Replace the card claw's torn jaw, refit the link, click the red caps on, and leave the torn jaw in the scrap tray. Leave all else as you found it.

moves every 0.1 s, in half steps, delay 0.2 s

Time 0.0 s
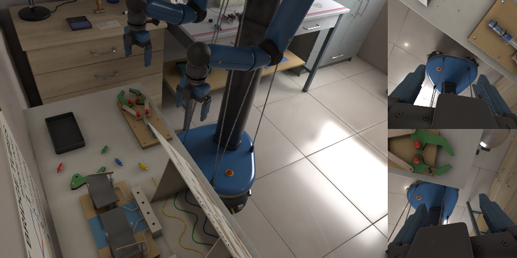C546 R461677510500600500419500558094e516643562 L517683444500600500419500558094e583640486

hold
R498500503500492500500 L511498505
R493502510500478500500 L527498513
R488504521500460500500 L551498525
R482502531500442500500 L575496536
R477498538500430500500 L589494543
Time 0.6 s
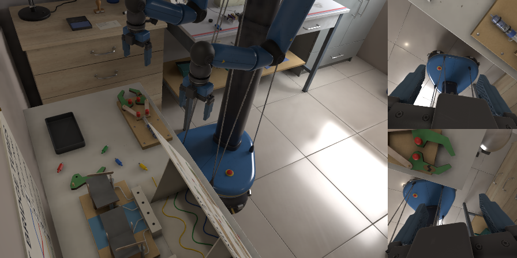C546 R459678512500600500410500543094e516643563 L523683447500600500419500558094e588642490

R473498540500422500500 L594494547
R474500538500422500500 L594496547
R477500535502426501500 L592496545
R480500530501440503500 L594496544
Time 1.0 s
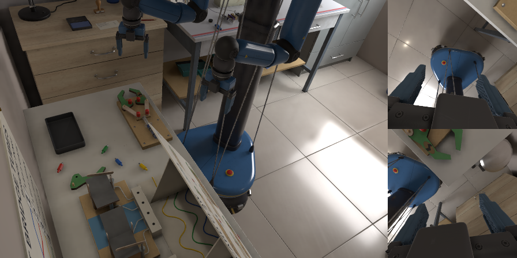C546 R454677520501600499401501487094e517643562 L543681457500600500419500558094e607643502

R485500522499458502500 L595496545
R492500512500476500500 L592496545
L589496543
L575496536
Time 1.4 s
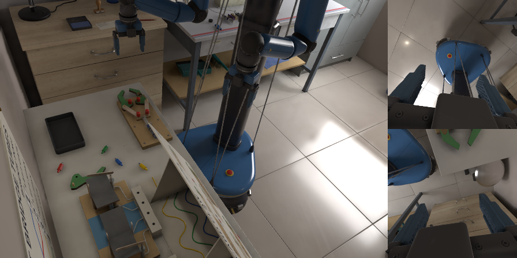C546 R450678525500600499411500454094e517643562 L564680467500600500419500558094e625639517

R500500500502500501500 L551498525
L527500513
L511500505
hold
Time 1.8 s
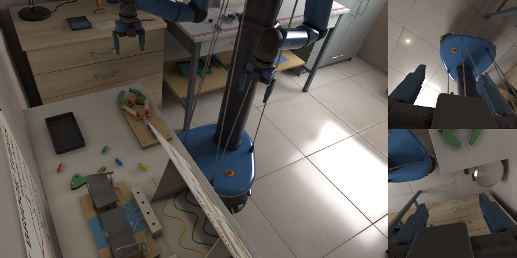C546 R450678525500600500411500454094e517643562 L577680473500600500419500558094e633633528

hold
hold
B502502498
B507508494
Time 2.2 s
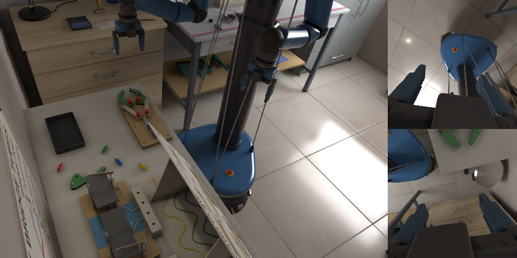C546 R450678525500600500411500454094e517643562 L577680473500600500419500558094e633633529

B513517489
B520525483
B526532478
B531538473
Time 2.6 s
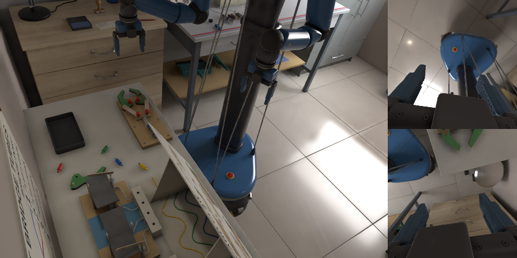C546 R452678522500600500410500457094e520643556 L576679466500600499421501561094e635633518

B536543469
B539546467
B541548465
B542549464
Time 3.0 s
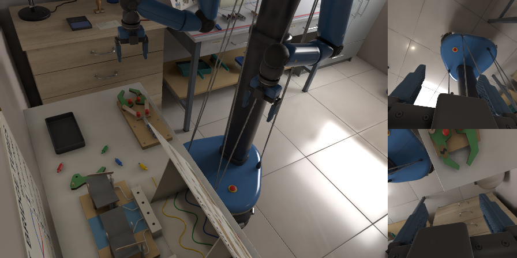C546 R456678508500600500406500465094e527643537 L575680441500600500426500568094e638633488

B542549464
B540547466
B537545468
B534540471
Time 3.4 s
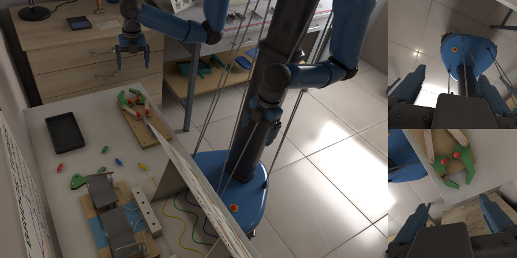C546 R459678493500600500403500476094e532643514 L570680413500600500434500576094e638633453

B529535474
B524529479
B518522485
B511514490
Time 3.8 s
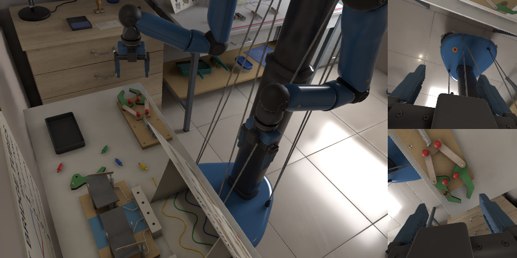C546 R460678482500600500401500484094e535643497 L564680393500600500441500581094e635633428

B504506495
hold
hold
hold
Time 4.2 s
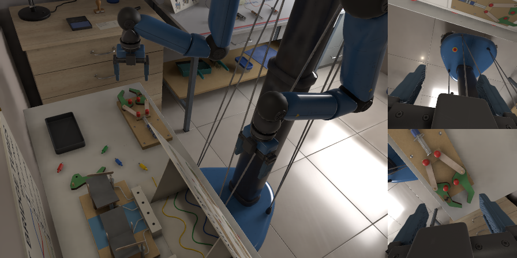C546 R460678479500600500401500486094e535643493 L562680389500600500442500582094e634633422

hold
hold
hold
hold
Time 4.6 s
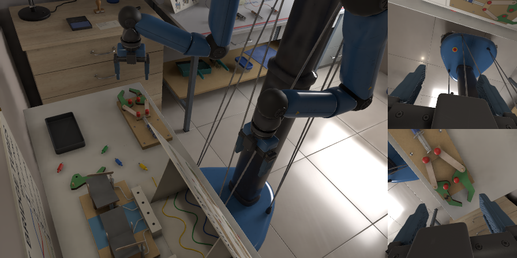C546 R460678480500600500401500486094e535643493 L562680389500600500442500582094e634633423

hold
hold
hold
R501508498e500508500 L501508498e500508500
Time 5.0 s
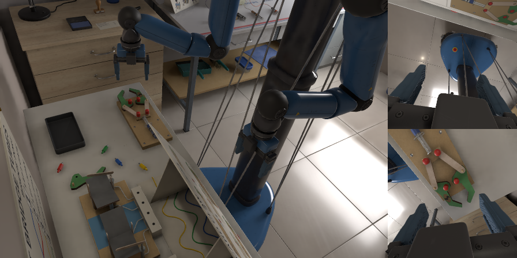C546 R460678480500600500401500486094e535643493 L563680389500600500442500582094e634633422

R501524498e500524500 L501524498e500524500
R500538500e500538500 L500538500e500538500
R500548500e502542501 L500548500e500542500
R500550500e502542501 L500550500e502540501
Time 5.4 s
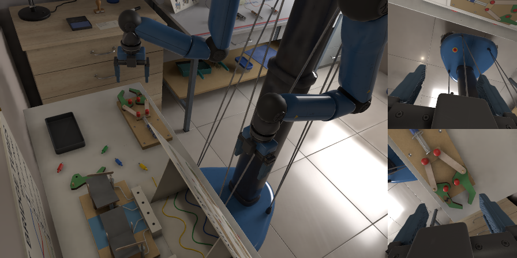C546 R460683480500600500401500486094e535648493 L563685389500600500442500582094e634637423

R499544502e500540500 L499544502e500540500
R500540500e500540500 L500540500e500540500
R500536500e500540500 L500538500e500540500
R500526500e496540499 L500528500e498540499
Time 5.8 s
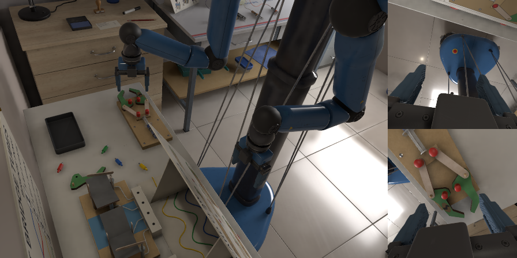C546 R460693480500600500401500486094e536657493 L562695389500600500442500582094e634646423

Re496524499 Le498526499
R500502500
hold
hold
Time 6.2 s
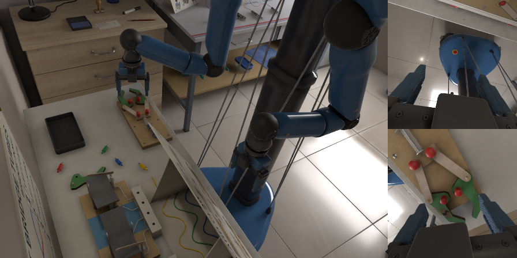C546 R460697480500600500401500486094e535663493 L562699389500600500442500582094e634652422

hold
R509500490500500500460
R521500476500500500460
R533502461500500500460
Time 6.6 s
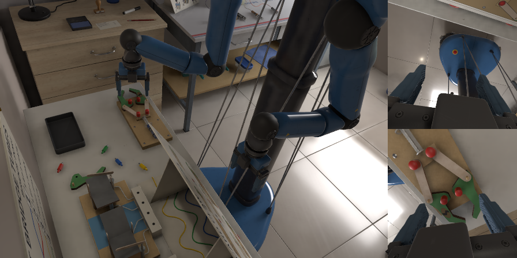C546 R461697479500600500401500486094e536662493 L562699389500600500442500582094e634652422

R544502452
R549502447498500499460
R547500448498500499460
R535502460498500499471
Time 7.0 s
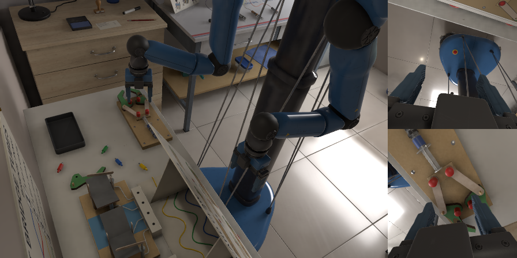C546 R470697469500600500401500486054e542662496 L562699389500600500442500582094e634652422

R524502473
R512500487
hold
hold
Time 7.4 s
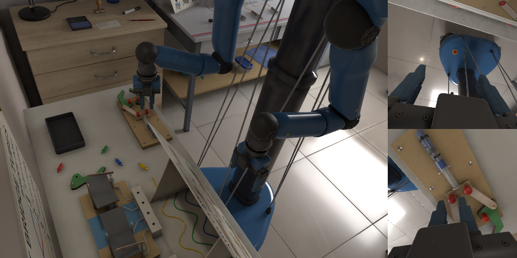C546 R476698462500600500401500486025e544662498 L562699389500600500442500582094e634652422

R498512499
R498522499
R500524500
R500522500
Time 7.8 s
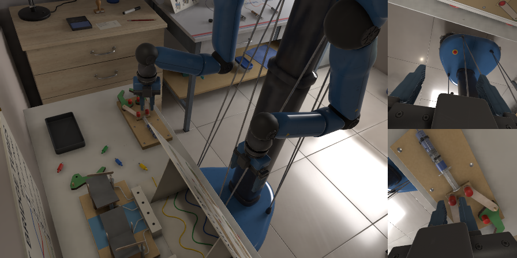C546 R476701462500600500401500486025e544662498 L562699389500600500442500582094e634652422

R500518500
R502512501
R502506501
R500502500
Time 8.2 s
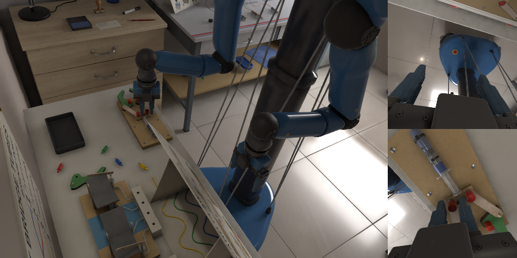C546 R476704462500600500401500486025e545661499 L562699389500600500442500582094e634652422

hold
R500500500500500500475
hold
hold
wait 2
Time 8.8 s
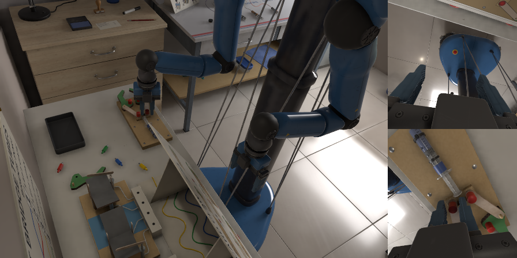C546 R476705462500600500401500486018e545661499 L562699389500600500442500582094e634652422

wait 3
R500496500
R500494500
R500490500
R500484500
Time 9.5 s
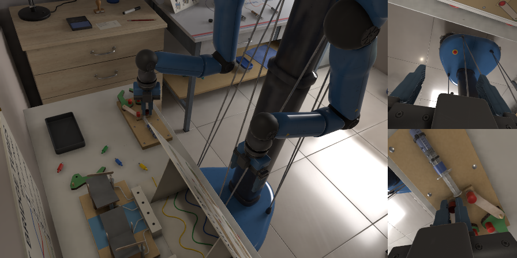C546 R476705462500600500401500486014e545662499 L562699389500600500442500582094e634652422

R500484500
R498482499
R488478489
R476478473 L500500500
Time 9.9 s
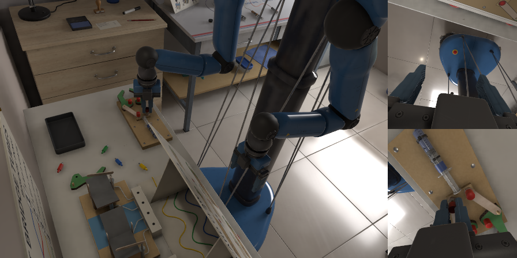C546 R476701462500600500401500486014e544662498 L563699389500600500442500582094e634652422

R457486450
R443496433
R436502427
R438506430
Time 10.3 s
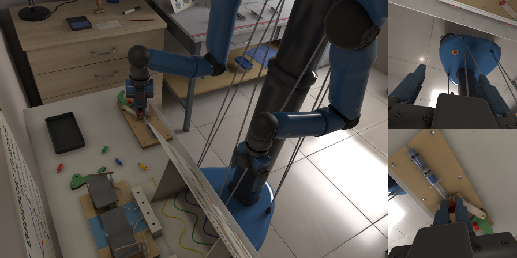C546 R467698452500600500401500486014e532663492 L563699389500600500442500582094e634652422

R451522444
R468538463
R484542481
R497538495
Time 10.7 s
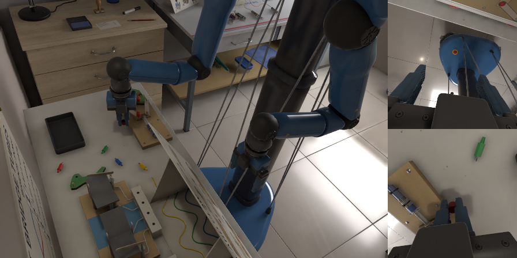C546 R456703439501600500401501486014e520661484 L562699389500600500442500582094e634652422

R500522500
hold
hold
R501514502
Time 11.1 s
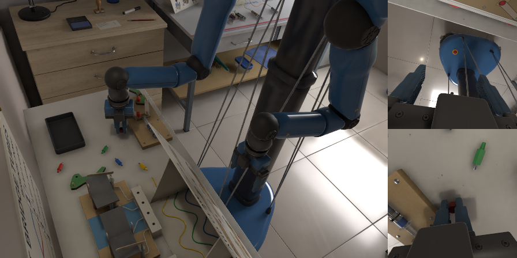C546 R455708439500600500401500486014e520661484 L563699389500600500442500582094e634652422

R501526502
R500524500
R500518500500502500511
hold
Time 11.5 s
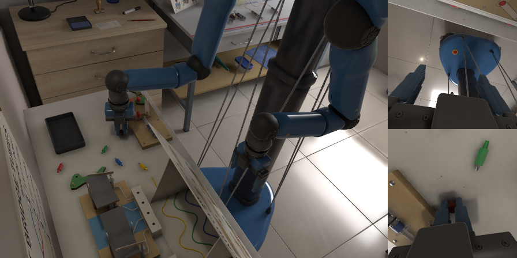C546 R455712439500600500401500486014e521661484 L563699389500600500442500582094e634652422

R502502501
hold
hold
hold
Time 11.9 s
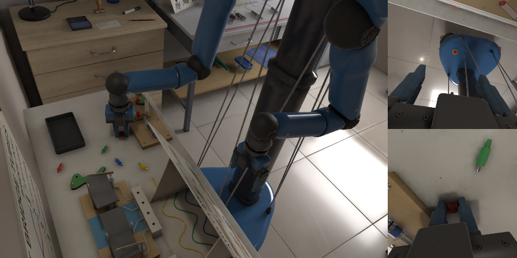C546 R455713439500600500401500487025e521661484 L562699389500600500442500582094e634652422

R500494500
R500488500
R500482500
R500476500
R500464500
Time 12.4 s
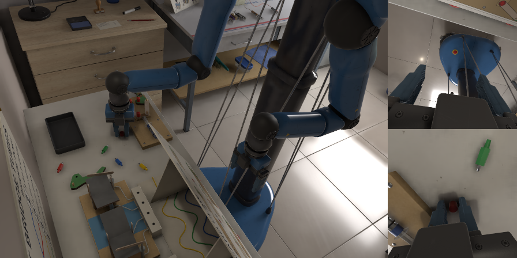C546 R455712439500600500401500487025e521661484 L562699389500600500442500582094e634652422

R501454502502500501503
R507450512
R518454527
R530470549
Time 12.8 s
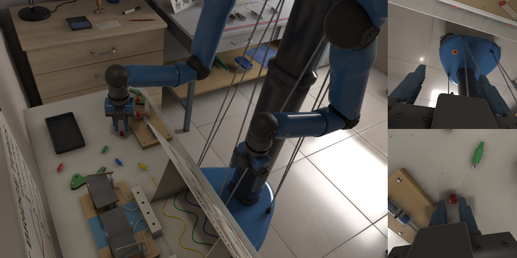C546 R456703439500600500401500487025e521661484 L562699389500600500442500582094e634652422

R540488566
R548498577
R550500579
R547500574
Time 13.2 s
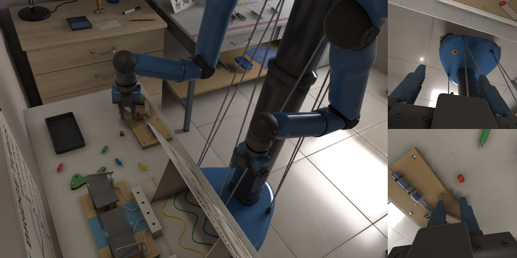C546 R463698451500600500401500487028e531663491 L562699389500600500442500582094e634652422

R542502567
R530508549
R519512532
R509508515
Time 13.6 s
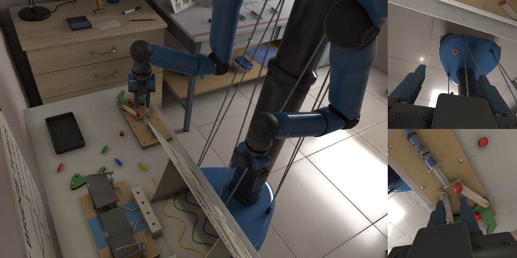C546 R473698467500600500401500487028e545662497 L563699389500600500442500582094e634652422

hold
R500500500
hold
R500502500
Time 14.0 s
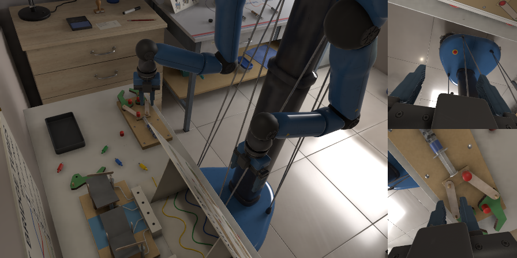C546 R475699470500600500401500487028e547661498 L562699389500600500442500582094e634652422

R500512500
R500522500
R500524500
R500524500498498499500
R500518500
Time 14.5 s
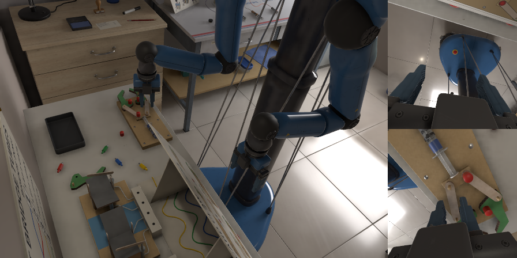C546 R475703470500600500401500487028e548661498 L563699389500600500442500582094e634652422

R500512500500500500500
R500506500
hold
hold
